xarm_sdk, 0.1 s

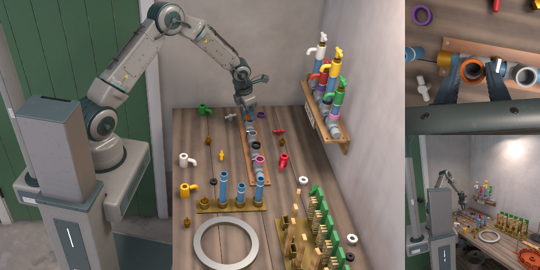R 487 -438 855, 13 -23 -96, -85 -52 0, 33. Base. Camera -893 -564 1898, 75 17 -64, 23 -97 1
arm.set_servo_cartesian([487.1, -437.7, 854.7, 179.7, -15.4, -58.4])
arm.set_gripper_position(253)
base.move(0.0, 0.0, 0.0)

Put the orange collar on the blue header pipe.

arm.set_servo_cartesian([487.2, -437.7, 845.5, 179.7, -15.4, -58.5])
arm.set_gripper_position(0)
